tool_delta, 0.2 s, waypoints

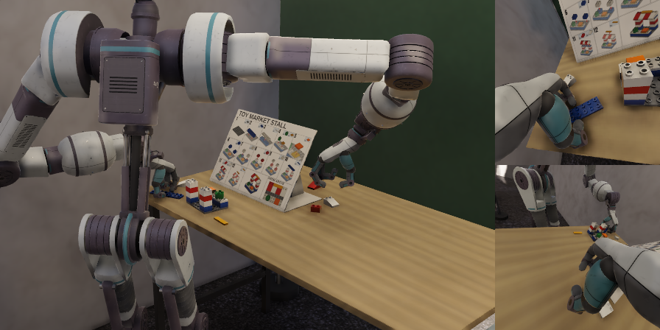R 275 704 1864, 0 99 -13, -98 2 17, 23, tips 24 28 133, 25 89 135, 9 54 93. L -296 827 2110, 9 99 -7, -44 -3 -90, 22, tips 24 -28 133, 25 -87 134, 9 -55 93. Base. Camera 826, 0 32 95, 100 0 0

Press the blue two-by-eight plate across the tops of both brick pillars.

R500500500500500500501t500500501i500500500m500500500 L500500501500500500493t500495500i500504501m500500500 B500500500
